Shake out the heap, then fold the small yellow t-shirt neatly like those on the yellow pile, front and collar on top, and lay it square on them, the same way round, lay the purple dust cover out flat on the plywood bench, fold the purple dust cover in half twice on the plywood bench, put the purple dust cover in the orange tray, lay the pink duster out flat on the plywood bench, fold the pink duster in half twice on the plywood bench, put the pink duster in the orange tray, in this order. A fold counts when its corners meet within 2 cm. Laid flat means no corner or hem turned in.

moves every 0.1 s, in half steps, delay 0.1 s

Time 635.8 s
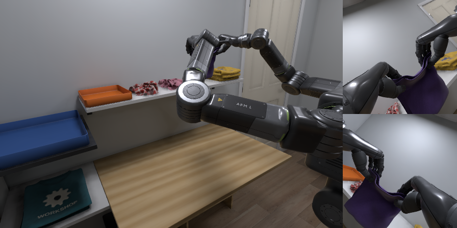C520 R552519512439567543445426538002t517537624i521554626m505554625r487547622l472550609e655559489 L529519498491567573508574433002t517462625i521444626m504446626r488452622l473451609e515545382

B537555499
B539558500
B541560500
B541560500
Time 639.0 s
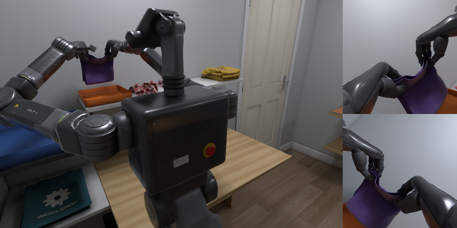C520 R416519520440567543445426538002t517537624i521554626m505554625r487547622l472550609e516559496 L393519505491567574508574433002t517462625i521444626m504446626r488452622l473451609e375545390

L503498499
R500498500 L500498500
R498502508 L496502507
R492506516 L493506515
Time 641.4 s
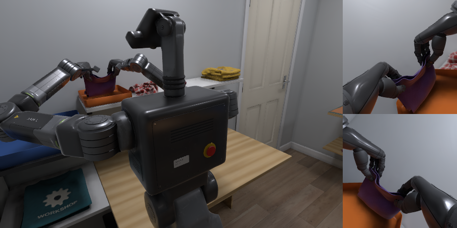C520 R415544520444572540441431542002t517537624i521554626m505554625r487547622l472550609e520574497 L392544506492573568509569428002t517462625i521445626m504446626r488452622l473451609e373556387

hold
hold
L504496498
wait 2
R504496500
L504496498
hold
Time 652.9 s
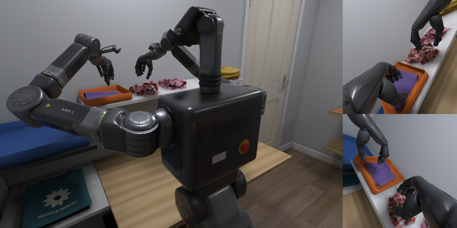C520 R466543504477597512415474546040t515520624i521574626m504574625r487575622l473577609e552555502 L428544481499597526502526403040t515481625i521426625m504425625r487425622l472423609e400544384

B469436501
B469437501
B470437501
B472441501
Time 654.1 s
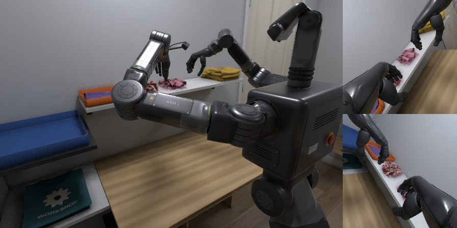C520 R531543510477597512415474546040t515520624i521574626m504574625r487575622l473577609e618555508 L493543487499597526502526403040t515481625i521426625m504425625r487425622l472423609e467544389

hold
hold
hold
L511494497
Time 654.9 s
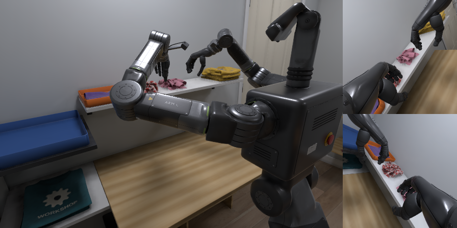C520 R530543510477597512415474546040t515520624i521574626m504574625r487575622l473577609e618555508 L492543487499597526502526403040t515481625i521426625m504425625r487425622l472423609e467544389

hold
R507498507t500495500i500505500m500505500r500505500l500505500 L506498509t500504500i500496500m500496500r500495500l500496500
R510500518502502501500t500489500i500510500m500510500r500510500l500509500 L507500519502498501500t500510500i500490500m500490500r500490500l501493500
R513504532502504501500t500485500i500515500m500515500r500515500l500514499 L509502531503496502500t500515500i500485500m500485500r500485500l501489500
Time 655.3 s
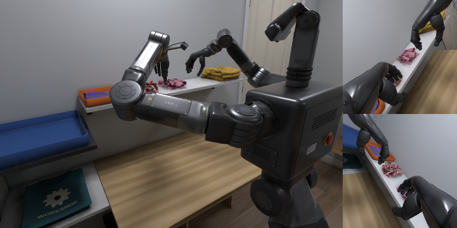C520 R530543510477597513415474546045t515517624i521577626m504577625r487577622l473579609e618555508 L492544488499597526502526403044t515482625i521424625m504423625r487423622l472421609e468544389

R512506538503504502500t500482500i500517500m500517500r500517500l500515497 L508504537502496504500t500518500i500483500m500483500r500483500l500487498
R513508541503504502500t500482500i500517500m500518500r500518500l500514495 L507506542502496504500t501518500i500483500m500483500r500483500l500487496
R512508538503504502500t500485499i500512500m500515500r500512500l500510495 L506508541503494502500t501516499i500488500m500485500r500488500l500488495
R510508537503506502500i500507499r500509499l500507496 L507508539503494502500r500491500l499490495
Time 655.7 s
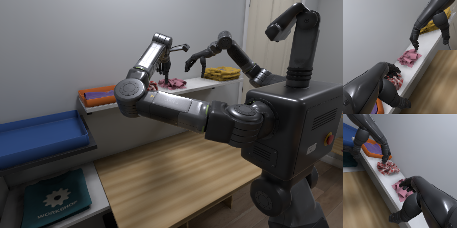C520 R532545519477596515417472548088t515495625i521599626m504598626r487599622l472598606e621557509 L493545496497596528505528404087t515504625i521402626m504403626r487402622l473405607e469544395

R509510536i500503499 L508508537503496502500t500504499i500496499
R509512536503504502500l499504498 L508510537502496504500
R507512535503506502500r500501500 L508512537503496502500
R506512532504506500500 L508512537503496502500
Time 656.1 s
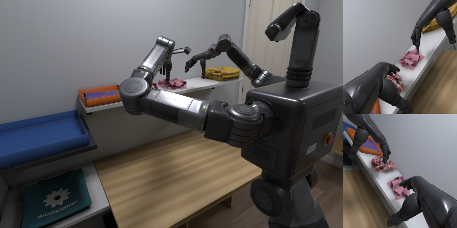C520 R533548526476595518419470550096t515490624i521600626m504604626r487605621l473601604e624559510 L494548504494596529508529405096t515511624i521397625m504396626r487396622l472400605e471544401

R505512534504504500500 L506514536503494502500
R504514533503504502500 L506514536502494504500
R502514532503504502500 L506512536503496502500
R503516530503506502500 L506514536503496502500
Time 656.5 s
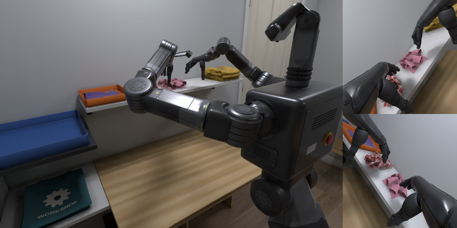C520 R533551534476595521421468552096t515490624i521601626m504604626r487605621l472603603e625561510 L494551512492595530510531406096t515511624i521396625m504396626r487396622l472400605e474545407

R500516531503506502500 L504516535504494505500e513500524
R497516531504508500500 L505516538504494505500
R497516531506508501500 L505516538504494505500
R496520530506508501500 L503520537504492505500
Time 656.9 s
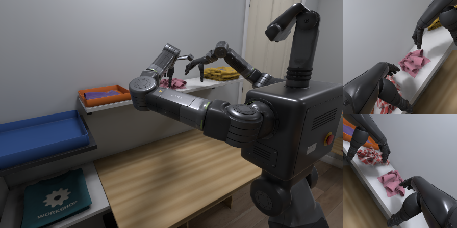C520 R533554541477594525423467555096t515490624i521601626m504604626r487605621l472603603e626563510 L495554521489594532513534407096t515511624i521396625m504396626r487396622l472400605e476545412

R497524528506508501500 L504522535504492505500
R495524523506508501500 L505524531504492505500
R497524517506508501500 L505526526504494505500
R496528510 L504528516
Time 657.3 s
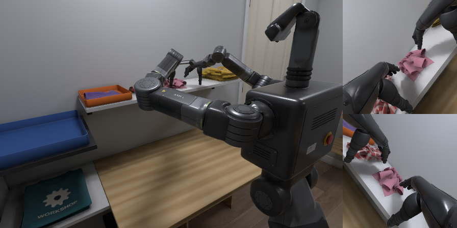C520 R532559547477593530427464558096t515490624i521601626m504604626r487605621l472603603e626566510 L495559528484593534517536408096t515511624i521396625m504396626r487396622l472400605e480547418

R495532504502502501500 L503532511502498501500
R496536500 L503536507
R495538497 L505538508
R495534497 L505532503
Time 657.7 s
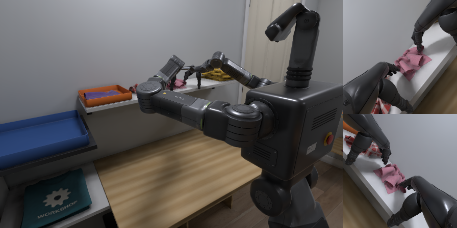C520 R531567548477592531428463558096t515490624i521601626m504604626r487605621l472603603e626570510 L496567531483592534518537409096t515511624i521396625m504396626r487396622l472400605e480550420

R495524497 L503524499
hold
R500502496
L501496498
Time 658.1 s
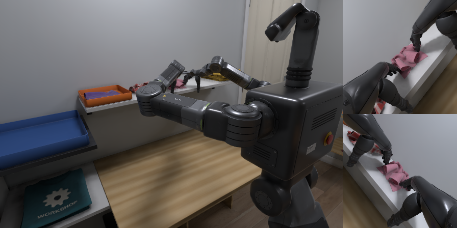C520 R530571548477592531428463558096t515490624i521601626m504604626r487605621l472603603e627574509 L496571531483592534518537409096t515511624i521396625m504396626r487396622l472400605e480554420

hold
hold
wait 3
R499496497 L499498497
hold
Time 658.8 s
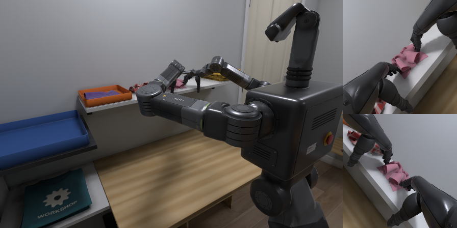C520 R530571548477592531428463558096t515490624i521601626m504604626r487605621l472603603e627574509 L496571532483592534518537409096t515511624i521396625m504396626r487396622l472400605e480553421

hold
hold
R502500497
R499504497 L502504497
R498508499 L502512497
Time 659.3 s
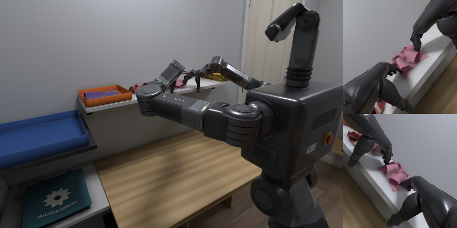C520 R529571548477592531428463558096t515490624i521601626m504604626r487605621l472603603e627574509 L496571532483592534518537409096t515511624i521396625m504396626r487396622l472400605e480554420

R498512499 L503516499
R498512499 L503516499
R499508497 L503510499
L502504497
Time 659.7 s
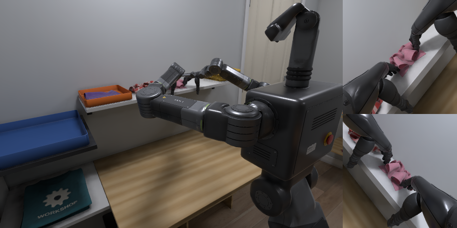C520 R529574548477592531428463558096t515490624i521601626m504604626r487605621l472603603e627575509 L496575532483592534518537409096t515511624i521396625m504396626r487396622l472400605e480555420

R502500497 L502500497
L502502497
R501502498
R501504498i500504499
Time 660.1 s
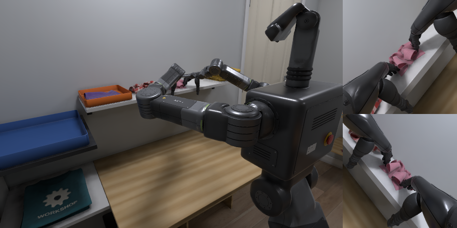C520 R529574548477592531428462558096t515490624i521601626m504604626r487605621l472603603e627576509 L496575532483592535518538409096t515511624i521395624m504396626r487396622l472400605e480556420

R508506495503502502500 L502502489503500502500
R515506491506502506500i500504499 L503504480508500502500i500502501
R519504488506500509500 L501504475511500502500
R519502488506500509500 L504504474511500502500
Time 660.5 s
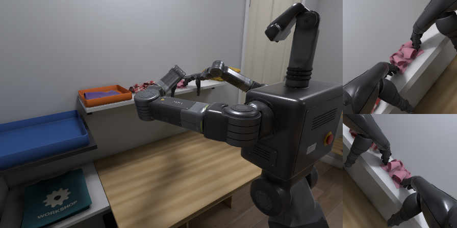C520 R530576547475591534429459558096t515490624i521606624m504605625r487605621l472603603e629578509 L496576529482591538517541411096t515511624i521394624m504396626r487396622l472400605e478557418

R519502488506500509500 L503502476511500502500i500504501
R518504490506500509500i501500500 L503502476511500502500
R518506490506500509500i500499500 L503502476511500502500i500503501
R518506490507500507500 L503504476511500502500
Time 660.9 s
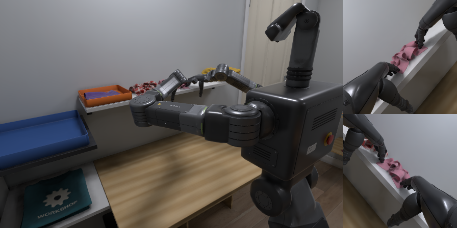C520 R534577545469587538432452556096t515490624i521605625m504605626r487605621l472603603e635582509 L496576525480587545517548414096t515511624i521396625m504396626r487396622l472400605e475561413

R519506488507500507500 L503504476510500504500
R518508490506500509500 L503504476510500504500i500502500
R518506490506500509500 L503504476511500502500
R518504490505500508500 L503506476511500502500
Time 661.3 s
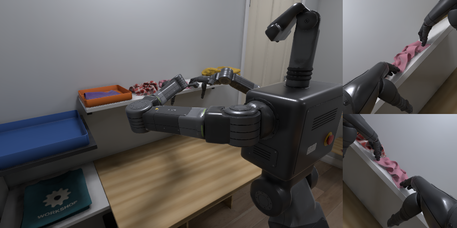C520 R537578543464583543435445553096t515490624i521603625m504605626r487605621l472603603e640586508 L497577521479583552516555418096t515511624i521397625m504396626r487396622l472400605e472564408

R518504490506500506500i500502500 L502506478511500502500
R518504490507500507500 L504504479509500501500i500503501
R518504490506500509500 L503502476509500501500i500505502
R518502490506500509500 L503502476511500502500i500507502
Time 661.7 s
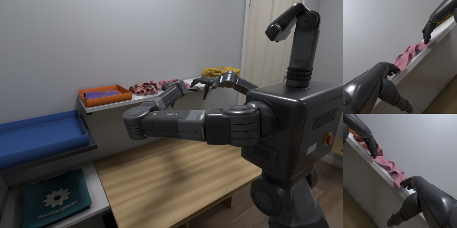C520 R540579542460579547439439550096t515490624i521605624m504605626r487605621l472603603e645590506 L497578517478579558516561422096t515511624i521397624m504396626r487396622l472400605e471568403

R518504490506500509500 L503504476510500504500i500508502
R517504492507500507500i500499500 L504504479510500504500
R510502495504500505500 L504504486i500507502
hold
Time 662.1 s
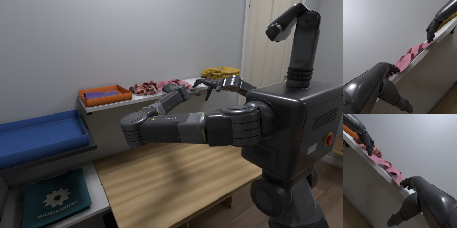C520 R543580540455574550442433547096t515490624i521605624m504605626r487605621l472603603e650594504 L497579512476574563514567427096t515511624i521400626m504396626r487396622l472400605e469572399

Li499508502
L500502500
hold
Li500507501
R499500497 Li500506501
L498502499498500499500
R501502498
R502502497502500501500i501498501 L501502498500500500500
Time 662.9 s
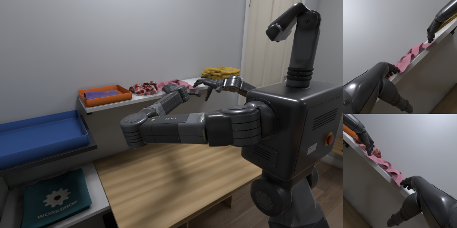C520 R543580540455574550442433547096t515490624i521605624m504605626r487605621l472603603e651595504 L497579512476573564514568428096t515511624i521401626m504396626r487396622l472400605e469572398

R502504497503500502500i501496501 L501502498502500501500i500507501
R502504497504500505500i500494502 L501504498504500500500
R503504495504500505500i500492502 L501504498507500500500
R503504495504500505500i500491503 L501504498506500501500i500507502
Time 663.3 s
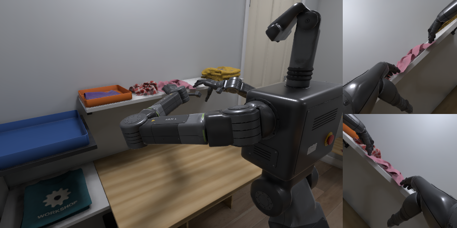C520 R543580540454572552444431546096t515490624i521605624m504605626r487605621l472603603e651596503 L497579512476572565514569429096t515511624i521402626m504396626r487396622l472400605e469573397

R503502495506500506500i500489503 L501504498506502501500i500507502
R503504495504500505500i500489503 L503504499504502500500i500508502
Ri500488503
Li500507501
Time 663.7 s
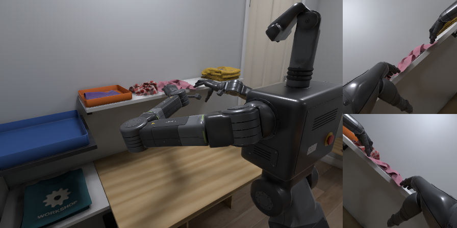C520 R544580539450568554447427543096t515490624i521603625m504605626r487605621l472603603e653599502 L497579512476568569513573433096t515511624i521403627m504396626r487396622l472400605e469576396

Ri500488502 Li500506501
Li500505501
hold
Ri500488503
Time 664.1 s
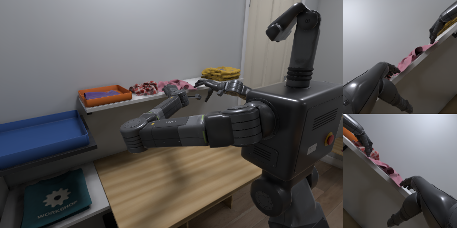C520 R544580539450567555447426543096t515490624i521601625m504605626r487605621l472603603e653599501 L497579512476568570513573433096t515511624i520403627m504396626r487396622l472400605e469576396

Li501505501
hold
Li501504501
R500504500498500499500t500504501i500497501m500496500r500495500l500497502 L503500499t500496501i500499500m500504500r500504500l499500500
R501496498i500501500 L503498499500500500500t500493502m500501500r500506500l500502501
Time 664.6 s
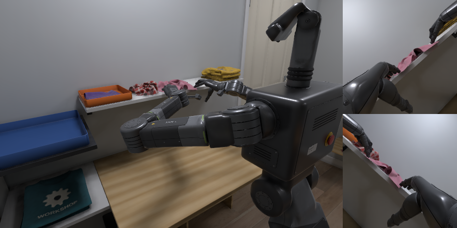C520 R544580539450567555448426542096t515490624i521600626m504605626r487605621l472603603e653599501 L497579512476568570513573433096t515511624i521402627m504396626r487396622l472400604e469576396

R499490497500500500500t500506501i500502500m500496500r500494500l500497502 L503492499502498501500t500497501i500498499r500500499
R497484498501500503500t500502500i500502499m500501500l500497501 L502486504504498500500t500496500i500500499m500504500r500503500
R493484500501502505500t500505501i500499500m500499500r500497500 L505484508507498500500m500504500r500504500l500501500
R490488501503502507500t500500499i500499500r500498500l500499501 L505490510507498500500m500504500
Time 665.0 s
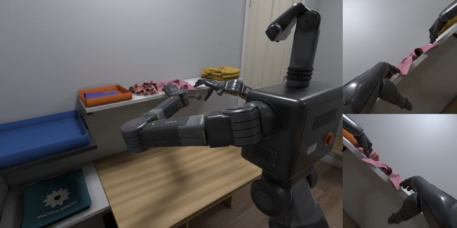C520 R543579539449567555448426542091t515495625i521601626m504601626r487599621l472599605e652599502 L497578513476567570513574434090t515505625i521403627m504398626r487399622l473403606e470577397

R487494502505502508500t500504500i500494500m500496500r500495500l500498501 L506494513509498501500t500497499i500501498m500504499r500505500l500502501
R485496505505502508500m500495500 L505496515509498501500t500496500i500503498m500504500r500504500
R482498506504502509500t500505500i500492500r500494500l500497501 L507498516510498499500t500495500i500497499m500505500r500504500l499501500
R482496506505502510500t500504500i500495500m500495500l500497501 L506498518512498500500t500496500i500489498m500505500r500504500
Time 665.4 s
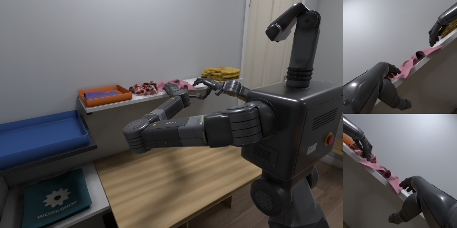C520 R540577540447563557452422541084t515499625i521596626m504598625r487594621l473595607e649601501 L498577516475563574514578439080t515501624i521407626m504404625r487406622l473407608e471579400

R481496505505502510500t500504500i500495500m500495500r500495500l500497501 L507498519512498500500t500495500m500505500r500505500l500503501
R481496505505502510500t500504500i500496500m500495500l500497501 L507496519512496500500t500496500i500495499m500505500l500502501
R484498504505502510500t500504500i500495500m500495500r500495500l500496501 L506496518512496500500t500495500m500505500r500505500l500504501
R486496503505502508500t500504500i500495500m500495500r500497500 L507496516509498501500m500505500
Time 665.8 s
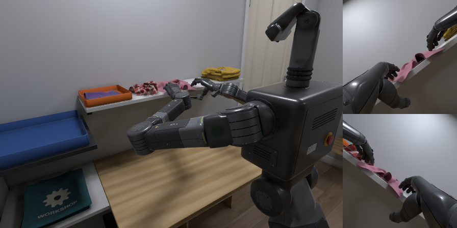C520 R536577542444557560459418539073t515503625i521590625m504592625r487589621l473591608e644605499 L499577520474557578516582445078t515496624i521396625m504410625r487411622l473409609e474583403

R486496503503502507500t500504500i500495500m500495500r500496500l500496500 L506496513509498501500t500496500i500506501m500501500r500498500l500498500
R487494502503502507500t500504500i500496500m500495500r500497500l500497500 L505494510507498500500t500499500i500503501m500501500r500501500l500499500
R492496502503502507500t500504500i500495500m500495500r500495500l500495500 L503496507507498500500t500496500i500507500m500505500r500505500l500506500
R496494500t500504500m500495500 L502494504t500496500i500510500m500505500r500505500l500507501
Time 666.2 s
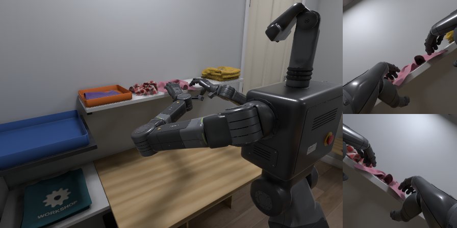C520 R533576543442553562463415538062t515508625i521584625m504586625r487584621l473586609e640608497 L500576524472552581516585450070t515491624i521400626m504414625r487412622l472410609e476586406

R499492497t500504500i500495500m500495500r500495500l500496500 L503494502i500510499m500505500r500505500l500505500
R502492497502500501500t500504500m500495500 L504490498t500496500i500510500m500505500r500505500l500503500
R503492495t500504500i500495500m500495500r500495500l500496500 L503492495i500511500m500505500r500505500l500504500
R505492496t500504500m500496500 L501492494t500497500i500512500m500505500r500505500l500504500e497490501
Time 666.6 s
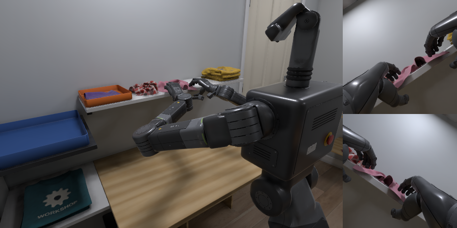C520 R532575543441551563465414537051t515513625i521579625m504580626r487579621l473581609e639608497 L500575524472551581517586452057t515487624i521411625m504420625r488419622l473418609e477587407

R505492496t500504500i500495500m500495500r500495500l500495500 L500494496t500497500i501511500m500505500r500505500l500504500
R504492498t500504500r500497500 L502492497t500496500i501505500m500504500r500504500l500504500
R502492497t500505500i500495500m500495500r500496500l500495500 L503492495t500496500i500505500m500505500r500505500l500504500
R502492497t500505500r500497500 L503492495t500496500i500505500l500504500
